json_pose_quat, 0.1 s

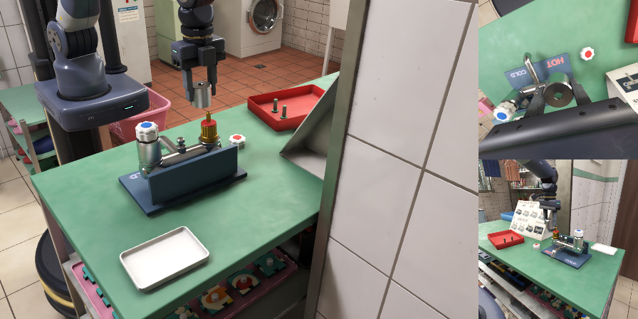R 555 112 189, 0 1 -100, 5 100 1, 49. Base. Camera 1280 -358 552, -66 53 -54, 63 78 1
{"arm": {"position": [0.555, 0.112, 0.189], "rotation": [0.002, -0.026, -1.000, -0.005], "gripper": 0.049}, "base": [0.000, 0.000, 0.000]}

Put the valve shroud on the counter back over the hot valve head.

{"arm": {"position": [0.584, 0.105, 0.213], "rotation": [0.002, -0.027, -1.000, -0.004], "gripper": 0.039}}
